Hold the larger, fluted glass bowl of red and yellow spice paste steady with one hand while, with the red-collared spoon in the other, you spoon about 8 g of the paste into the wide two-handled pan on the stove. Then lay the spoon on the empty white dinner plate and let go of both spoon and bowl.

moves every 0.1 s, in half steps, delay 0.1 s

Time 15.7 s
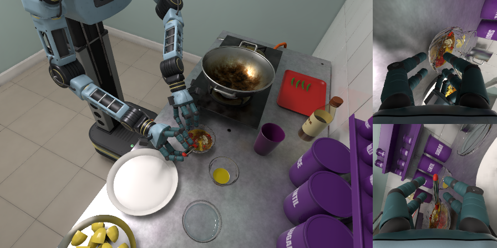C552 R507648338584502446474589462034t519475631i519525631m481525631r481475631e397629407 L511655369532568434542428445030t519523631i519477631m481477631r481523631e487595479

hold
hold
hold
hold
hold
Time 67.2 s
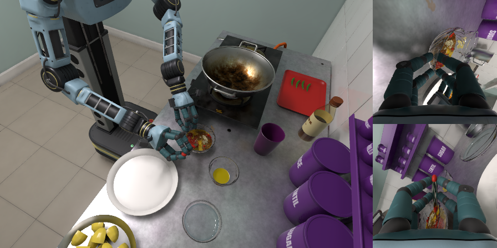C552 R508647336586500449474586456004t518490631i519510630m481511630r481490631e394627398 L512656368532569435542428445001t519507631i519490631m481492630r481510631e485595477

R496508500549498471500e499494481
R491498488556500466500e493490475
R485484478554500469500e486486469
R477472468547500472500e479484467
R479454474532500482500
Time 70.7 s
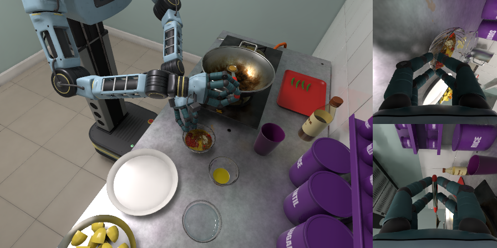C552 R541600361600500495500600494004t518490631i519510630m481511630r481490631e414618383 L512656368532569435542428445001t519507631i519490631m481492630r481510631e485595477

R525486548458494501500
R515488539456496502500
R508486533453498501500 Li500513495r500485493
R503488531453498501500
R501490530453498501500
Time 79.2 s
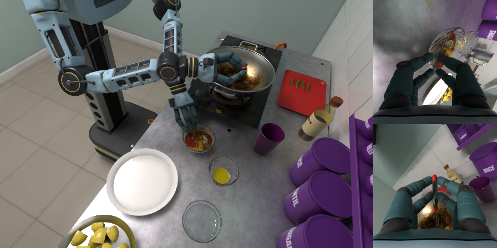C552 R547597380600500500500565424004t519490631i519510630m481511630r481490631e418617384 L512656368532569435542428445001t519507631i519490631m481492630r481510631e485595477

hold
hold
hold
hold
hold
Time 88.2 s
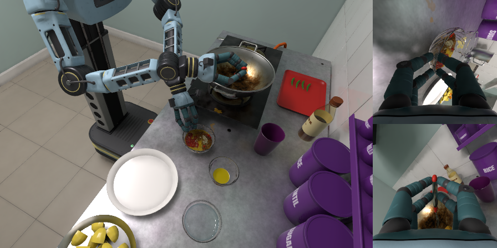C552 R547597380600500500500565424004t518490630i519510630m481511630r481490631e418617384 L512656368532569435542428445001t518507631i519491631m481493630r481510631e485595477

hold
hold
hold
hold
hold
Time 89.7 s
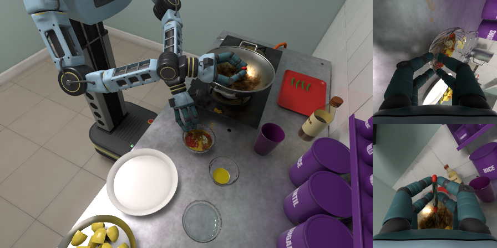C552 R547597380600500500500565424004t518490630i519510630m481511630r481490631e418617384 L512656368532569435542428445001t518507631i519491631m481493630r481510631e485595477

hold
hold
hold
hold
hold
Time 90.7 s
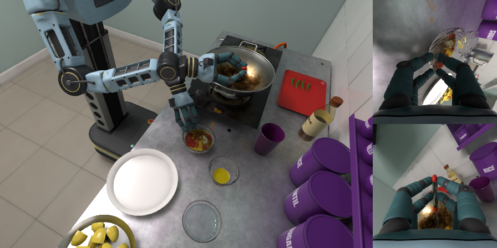C552 R547597380600500500500565424004t518490630i519510630m481511630r481490631e418617384 L512656368532569435542428445001t518507631i519491631m481493630r481510631e485595477

hold
hold
hold
hold
hold
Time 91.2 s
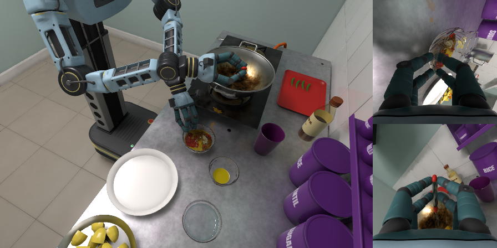C552 R547597380600500500500565424004t518490630i519510630m481511630r481490631e418617384 L512656368532569435542428445001t518507631i519491631m481493630r481510631e485595477

hold
hold
hold
hold
Lt501490495i499513494m499514493r499486493
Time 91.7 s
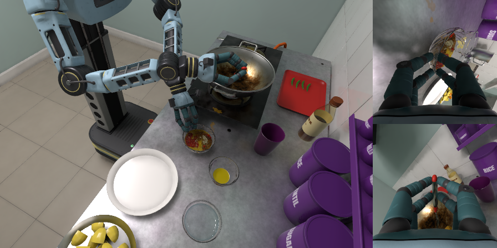C552 R547597380600500500500565424004t518490630i519510630m481511630r481490631e418617384 L512656368532569435542428445001t518507631i519491631m481493630r481510631e485595477

hold
hold
hold
hold
hold
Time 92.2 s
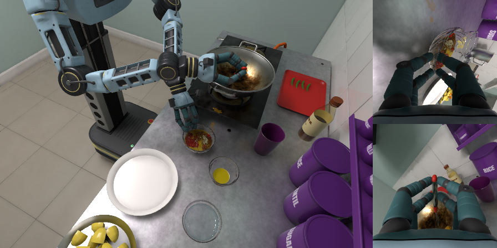C552 R547597380600500500500565424004t518490630i519510630m481511630r481490631e418617384 L512656368532569435542428445001t519507631i519490631m481493630r481510631e485595477

hold
hold
hold
hold
hold
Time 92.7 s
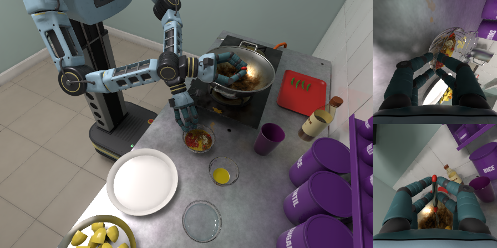C552 R547597380600500500500565424004t518490630i519510630m481511630r481490631e418617384 L512656368532569435542428445001t519507631i519490631m481493630r481510631e485595477

hold
hold
hold
hold
hold
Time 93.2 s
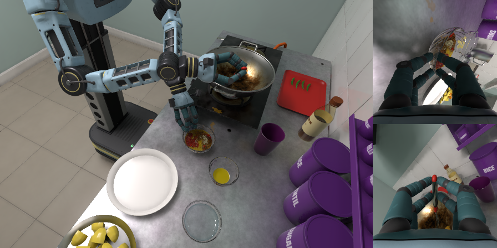C552 R547597380600500500500565424004t518490630i519510630m481511630r481490631e418617384 L512656368532569435542428445001t519507631i519490631m481493630r481510631e485595477

hold
hold
hold
hold
Rr500525486
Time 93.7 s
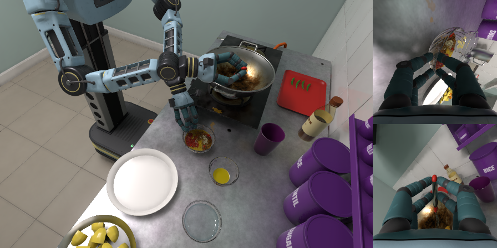C552 R547597380600500500500565424004t518490630i519510630m481511630r481490631e418617384 L512656368532569435542428445001t519507631i519490631m481493630r481510631e485595477

hold
hold
hold
hold
hold
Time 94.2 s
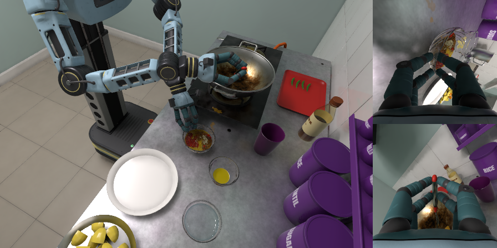C552 R547597380600500500500565424004t518490630i519510630m481511630r481490631e418617384 L512656368532569435542428445001t519507631i519490631m481493630r481510631e485595477

hold
hold
hold
hold
hold
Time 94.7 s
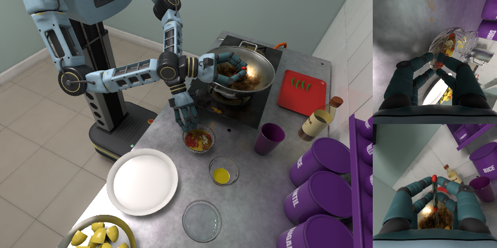C552 R547597380600500500500565424004t518490630i519510630m481511630r481490631e418617384 L512656368532569435542428445001t519507631i519490631m481493630r481510631e485595477

hold
hold
hold
hold
hold
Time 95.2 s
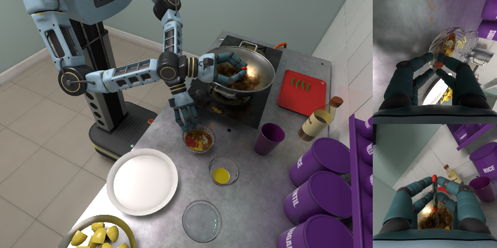C552 R547597380600500500500565424004t518490630i519510630m481511630r481490631e418617384 L512656368532569435542428445001t519507631i519490631m481493630r481510631e485595477

hold
hold
hold
hold
hold
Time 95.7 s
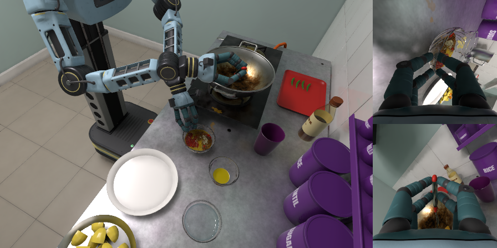C552 R547597380600500500500565424004t518490630i519510630m481511630r481490631e418617384 L512656368532569435542428445001t519507631i519490631m481493630r481510631e485595477

hold
hold
hold
R498496501
R496494495504500499500
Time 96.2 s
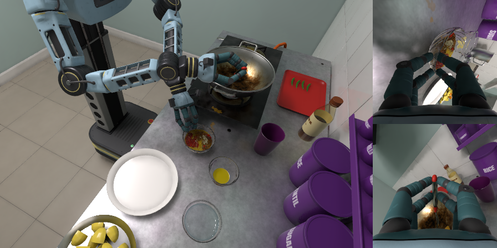C552 R547597380600500500500565424004t518490630i519510630m481511630r481490631e418617384 L512656368532569435542428445001t519507631i519490631m481493630r481510631e485595477

R493490488510500498500
R488486475518502497500
R481480462527504498500
R474478448536506499500
R468478437540508500500
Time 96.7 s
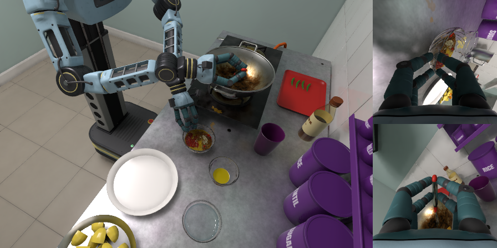C552 R545596376600499499500572430004t518490630i519510630m481511630r481490631e417616383 L512656368532569435542428445001t519507631i519490631m481493630r481510631e485595477

R459484426541510502500
R448494419540514504500e466498485
R435508413537518507500e457502488
R424520407534520511500e452504491
R418530403531522514500
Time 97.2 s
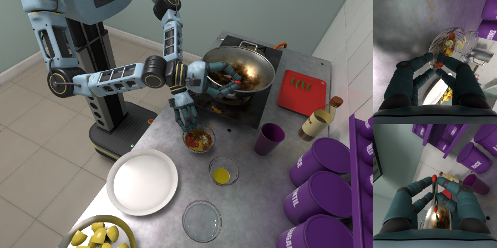C552 R537594361600503492494588453004t518490630i519510630m481511630r481490631e411616380 L512656368532569435542428445001t519507631i519490631m481493630r481510631e485595477

R413534400530522517500
R410538404529524519500
R410542408529526519500
R411548416527526522500
R414554426528528524500
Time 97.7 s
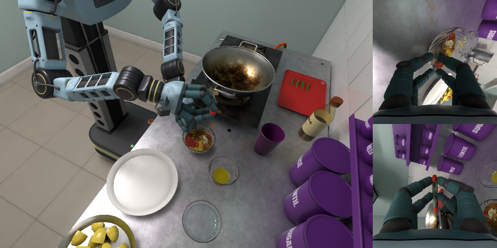C552 R520601340596517479478594476004t518490630i519510630m481511630r481490631e399617378 L512656368532569435542428445001t519507631i519490631m481493630r481510631e485595477

R416562436528528528500t501516492i499473484m499471481r499526485
R419568445527530531500
R420572451527530531500
R419572456527530531500t500516493i499473484m499471481r499525486
R419572456527530531500
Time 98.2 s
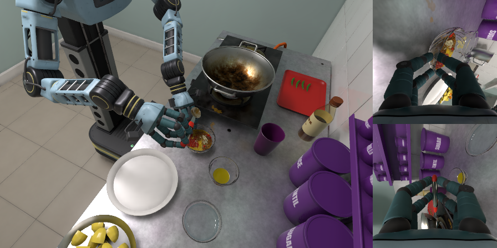C552 R503614326586539467458591500004t519490630i519510630m481511630r481490631e392617379 L512656368532569435542428445001t519507631i519490631m481493630r481510631e485595477

R420570458527530532500
R421570460527532532500
R419568462527530532500
R420568464525530533500
R422570463527528531500
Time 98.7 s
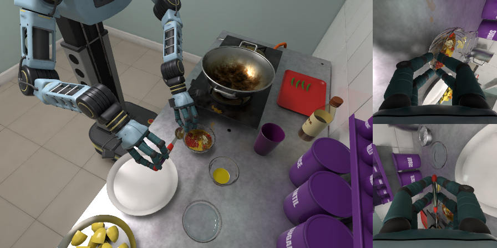C552 R487630316567563461443578526004t519489631i519510630m481511630r481490631e388616379 L512656368532569435542428445001t519507631i519490631m481493630r481510631e485595477

R427574466526526529500
R432578468525524527500
R443578473522520524500
R451578478520516520500e517498494
R465572486516512513500
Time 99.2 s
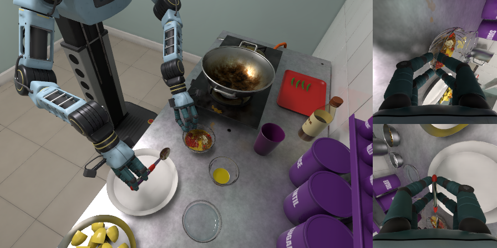C552 R472646309547581464436559549004t519489631i519510630m481511630r481490631e388615377 L512656368532569435542428445001t519507631i519490631m481493630r481510631e485595477

R476564492510508509500
R486554497
R492542501
R497530503501500502500
R499518503
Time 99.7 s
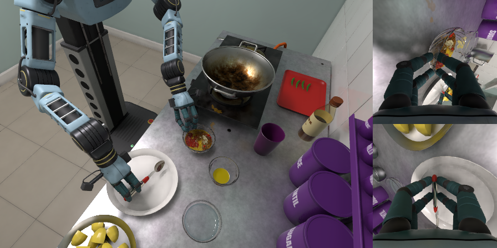C552 R467659306539586467435551557004t519489631i519510630m481511630r481490631e390615378 L512656368532569435542428445001t519507631i519490631m481493630r481510631e485595477

R499510503
R499502503
hold
hold
hold
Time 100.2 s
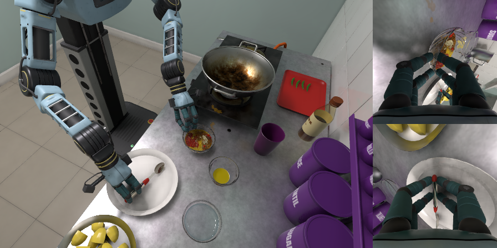C552 R467662306539586468435550557004t519489631i519510630m481511630r481490631e390616378 L512656368532569435542428445001t519507631i519490631m481493630r481510631e485595477

hold
hold
hold
hold
hold
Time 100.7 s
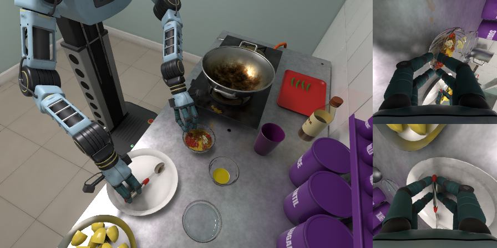C552 R467662306539586468435550557004t519489631i519510630m481511630r481490631e390616378 L512656368532569435542428445001t519507631i519490631m481493630r481510631e485595477

hold
hold
Lt499490496m501513494
hold
hold
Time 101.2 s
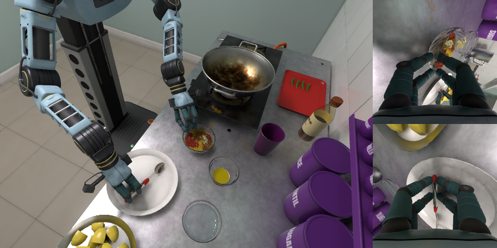C552 R467662306539586468435550557004t519489631i519510630m481511630r481490631e390616378 L512656368532569435542428445001t519507631i519490631m481493630r481510631e485595477

hold
hold
hold
hold
hold
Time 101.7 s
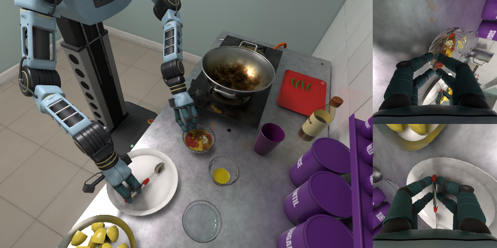C552 R467662306539586468435550557004t519489631i519510630m481511630r481490631e390616378 L512656368532569435542428445000t518507631i519490631m481492630r481510631e485595477

hold
hold
hold
hold
hold
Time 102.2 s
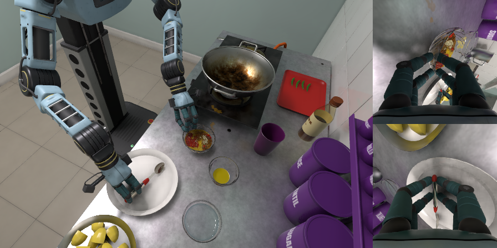C552 R467662306539586468435550557004t519489631i519510630m481511630r481490631e390616378 L512656368532569435542428445000t518507631i519490631m481492630r481510631e485595477

hold
hold
hold
hold
hold
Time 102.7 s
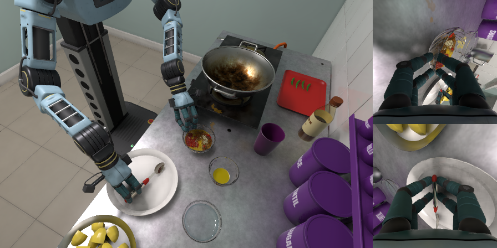C552 R467662306539586468435550557004t519489631i519510630m481511630r481490631e390616378 L512656368532569435542428445000t518507631i519490631m481492630r481510631e485595477

hold
Ri500475485m500473483r500524486 Lt501490495r500487494
Rt500508497i500487495m500486494r500512495 Lt500495498i500506498m500506498r500494498
Rt500499500i500501500m500501500r500499500 Lt500501500i500499500m500499500r500501500
Rt500498500i500502500m500502500r500498500 Lt500503500i500498500m500498500r500502500
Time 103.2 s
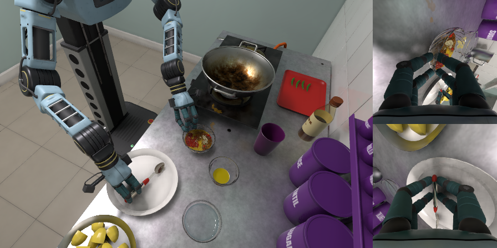C552 R467662306539586468435550557005t519489631i519510631m481511630r481490631e390616378 L512656368532569435542428445001t518507631i519490631m481492631r481510631e485595477

Rt500496500i500504500m500504500r500496500 Lt500504500i500496500m500496500r500504500
Rt500488500i500512500m500511500r500488500 Lt500513500i500489500m500488500r500511500
Rt500487500i500514500m500514500r500487500 Lt500514500i500485500m500484500r500514500
Rt500491500i500510500m500509500r500490500 Li500491500m500489500r500508500
Rt500497500i500506500 Lt500504499m500495500
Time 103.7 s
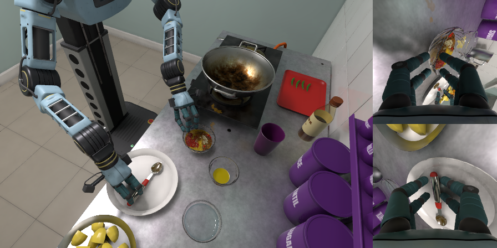C552 R467662306539586468435551557025t519478631i519519631m481520631r481479631e390616378 L512656368532568434542428445023t518519632i519480631m481482631r481520632e485595477

Ri500505501m500504501 Li500501500
Ri500505501m500504501
Ri500506501
Ri500506501m500505501
Ri500507501
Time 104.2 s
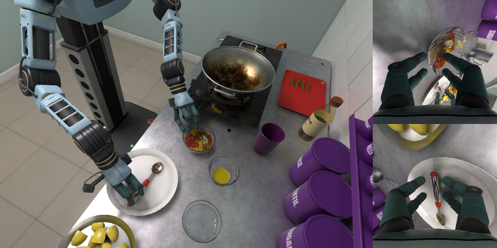C552 R467661306539586468435551557032t519475631i519522630m481523630r481475631e391616378 L512656368532568434542428445030t518523631i519477631m481477631r481524631e485595477

R497498503m500505501
R496496506i500507501
R496494506m500505501 L498496505
R495490508i500506501m500504501 L495490510
R491482510 L492484518
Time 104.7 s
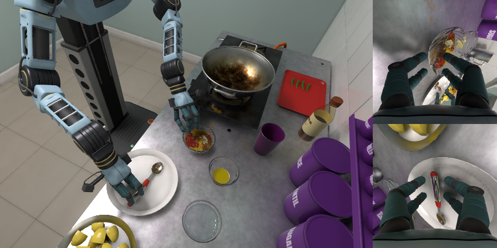C552 R467661306539586468435551557035t519475631i519526631m481526631r481475631e390616378 L512656368532568434542428445030t518523631i519477631m481477631r481524631e485595477

R486468514i500503501m500500501 L487474526
R479452519i500497500m500497500 L483468534
R473436525i500496499m500497499 L473460540
R468420529i500495499e469494503 L459456543
R465410531 L444454545
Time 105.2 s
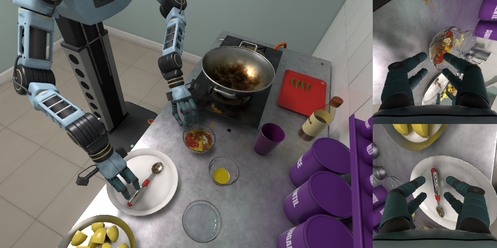C552 R464654309539586467435551557037t519475631i519528632m481526632r481475631e385615378 L509651373532568434542428445030t518523631i519477631m481477631r481524631e492596484

R465404532 L434454546
R470414528 L436460541
R476432522 L447468531
R484456515 L465480520
R490476508 L481490512
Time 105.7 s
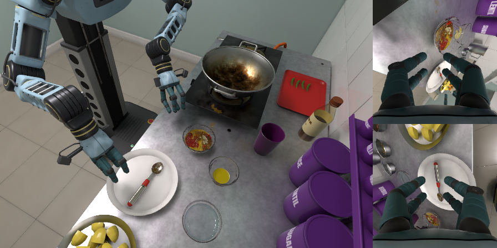C552 R457637315539586467435551557034t519475631i519525631m481525631r481475631e379613378 L497643381532568434542427446030t518523631i519477631m481477631r481524631e497598492

hold
hold
hold
hold
hold
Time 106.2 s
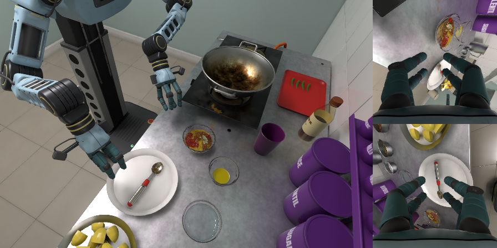C552 R456634315539586468435550557034t519475631i519525631m481525631r481475631e378613378 L495642382532568434542428445030t518523631i519477631m481477631r481524631e497598492

hold
hold
hold
hold
hold
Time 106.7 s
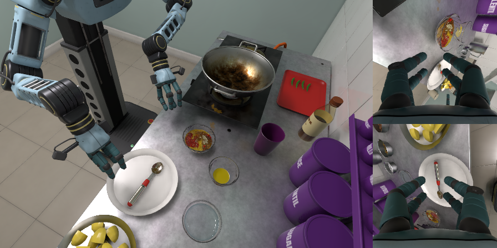C552 R456634315539586468435550557034t519475631i519525631m481525631r481475631e378613378 L495642382532568434542428445030t518523631i519477631m481477631r481524631e497598492

hold
hold
hold
hold
hold
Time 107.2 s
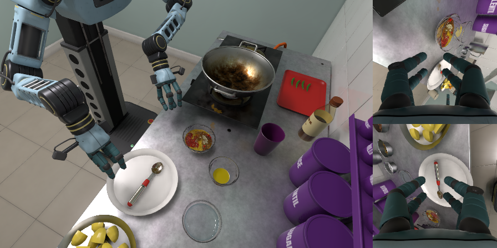C552 R456634315539586468435550557034t519475631i519525631m481525631r481475631e378613378 L495642382532568434542428445030t518523631i519477631m481477631r481524631e497598492

hold
hold
hold
hold
hold
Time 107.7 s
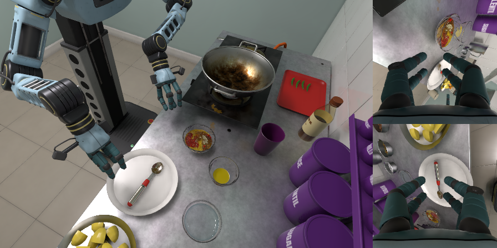C552 R456634315539586468435550557034t519475631i519525631m481525631r481475631e378613378 L495642382532568434542428445030t518523631i519477631m481477631r481524631e497598492

hold
hold
hold
hold
hold
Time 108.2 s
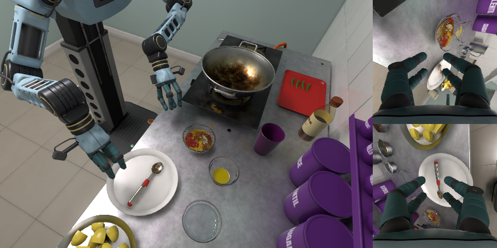C552 R456634315539586468435550557034t519475631i519525631m481525631r481475631e378613378 L495642382532568434542428445030t518523631i519477631m481477631r481524631e497598492

hold
hold
hold
hold
hold
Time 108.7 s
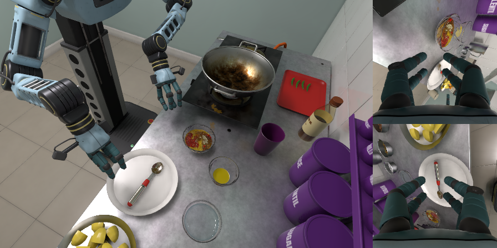C552 R456634315539586468435550557034t519475631i519525631m481525631r481475631e378613378 L495642382532568434542428445030t518523631i519477631m481477631r481524631e497598492

hold
hold
hold
hold
hold
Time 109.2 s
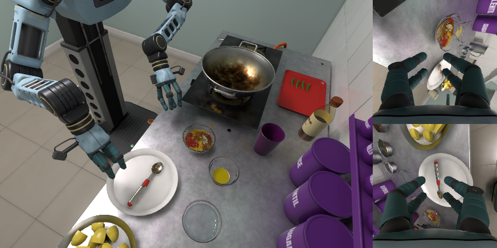C552 R456634315539586468435550557034t519475631i519525631m481525631r481475631e378613378 L495642382532568434542428445030t518523631i519477631m481477631r481524631e497598492

hold
hold
hold
hold
hold
